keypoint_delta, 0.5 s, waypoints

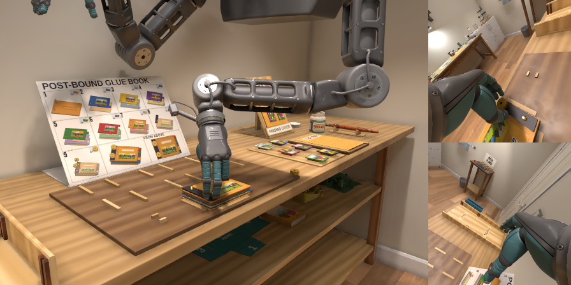R -331 -100 831, 0 100 0, -69 0 -73, 96, tips 15 -12 123, 21 106 124, 4 106 125, -13 107 122. L -11 280 701, -1 100 1, -19 -1 98, 34, tips 15 -22 124, 24 -72 126, 6 -71 126, -10 -40 66. Base. Camera 333, 0 24 97, 100 0 0

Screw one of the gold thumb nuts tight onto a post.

R500500500 L498502502490500501513500499t500500500i500500500m500500500r500500500 B500500500
